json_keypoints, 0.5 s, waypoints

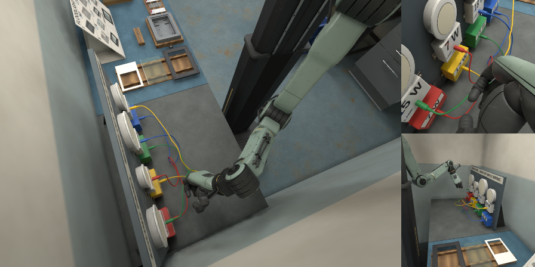R 396 -480 202, 50 -35 -79, -87 -26 -43, 13, tips 22 33 129, 23 79 131, 8 52 89, -13 48 80. Base. Camera 430 -509 946, -35 15 -92, 24 97 7
{"arm": {"points": [336.5, -438.1, 297.6, 410.3, -475.9, 209.3, 381.7, -484.6, 195.3], "thumb": [22.2, 33.5, 128.6], "index": [23.2, 78.8, 130.6], "middle": [8.3, 52.2, 88.9], "ring": [-13.2, 48.1, 79.6]}, "base": [0.0, 0.0, 0.000]}

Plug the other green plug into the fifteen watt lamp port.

{"arm": {"points": [242.0, -406.5, 323.1, 322.6, -407.5, 232.7, 300.3, -426.9, 218.9], "thumb": [22.2, 34.1, 128.7], "index": [22.6, 79.5, 130.5], "ring": [-13.2, 48.0, 79.7]}, "base": [0.1, 0.0, -0.001]}
